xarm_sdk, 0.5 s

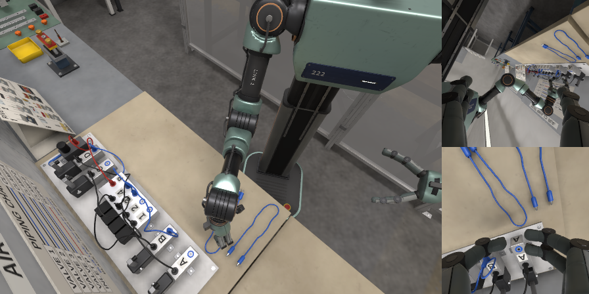R 537 -264 972, 7 -4 -100, 73 69 3, 24, tips 0 -21 130, 12 20 130, -12 20 131. L 300 189 1131, -23 -91 -35, 93 -10 -36, 126, tips 0 75 145, 12 -74 147, -12 -74 147. Base. Camera 695 -229 1780, -50 -10 -86, -23 97 2
right.set_servo_cartesian([536.6, -264.3, 971.8, 178.5, 4.3, 133.2])
right.set_gripper_position(159)
right.move_thumb(0.0, -20.8, 129.9)
right.move_index(11.5, 19.9, 130.2)
right.move_middle(-11.5, 19.8, 130.5)
left.set_servo_cartesian([300.2, 189.2, 1131.3, -133.6, 60.0, 126.2])
left.set_gripper_position(850)
left.move_thumb(0.0, 75.1, 145.5)
left.move_index(11.5, -74.1, 146.5)
left.move_middle(-11.5, -74.1, 146.5)
base.move(0.0, 0.0, 0.0)

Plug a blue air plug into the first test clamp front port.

right.set_servo_cartesian([537.8, -264.3, 971.4, 178.5, 4.3, 133.2])
right.set_gripper_position(160)
right.move_thumb(0.0, -21.4, 129.8)
right.move_index(11.5, 19.9, 130.3)
right.move_middle(-11.5, 20.5, 130.7)
left.set_servo_cartesian([301.3, 188.5, 1131.2, -133.4, 60.0, 126.4])
base.move(-44.3, -56.8, 15.0)
